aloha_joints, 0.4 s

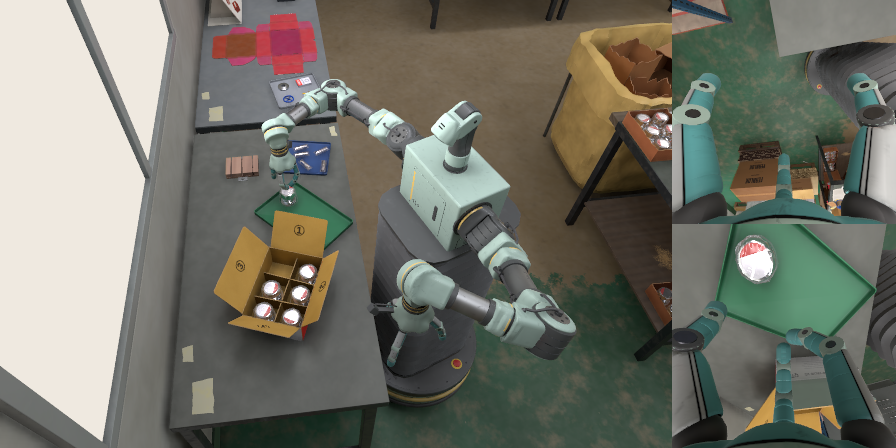R joints 55 81 -55 108 -123 111 58, 373 -454 1001, -5 12 -99, -35 93 13, 50, tips 0 -76 146, 10 6 146, -10 6 146. L joints 138 62 -111 111 -108 129 -88, 383 343 1241, 0 0 -100, 0 -100 0, 142, tips 0 82 147, 71 -41 147, -71 -41 147. Torso joints 438. Base. Camera 773 745 2345, -28 -56 -78, -89 45 -1
[2.409, 1.078, -1.936, 1.934, -1.889, 2.252, -1.539, 1.00, 0.000, 0.082, 0.147, 0.071, -0.041, 0.147, -0.071, -0.041, 0.147, 0.961, 1.416, -0.961, 1.885, -2.154, 1.941, 1.019, 0.35, 0.000, -0.076, 0.146, 0.010, 0.006, 0.146, -0.010, 0.006, 0.146, 0.438, 0.000, 0.000, 0.000]

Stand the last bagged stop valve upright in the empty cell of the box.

[2.407, 1.076, -1.937, 1.931, -1.890, 2.251, -1.541, 1.00, 0.000, 0.082, 0.147, 0.071, -0.041, 0.147, -0.071, -0.041, 0.147, 0.765, 1.516, -1.000, 1.799, -1.999, 1.605, 1.142, 0.35, 0.000, -0.076, 0.146, 0.010, 0.006, 0.146, -0.010, 0.006, 0.146, 0.438, 0.000, 0.000, 0.000]
